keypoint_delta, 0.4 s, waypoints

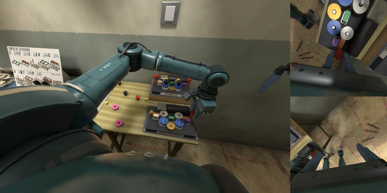R 458 216 226, 0 100 0, 81 0 -58, 110. L 238 385 281, 0 100 0, -1 0 100, 28. Base. Camera 479, 0 69 72, 100 0 0

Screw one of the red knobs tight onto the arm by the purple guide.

R500500500 L500501500467500506529500493
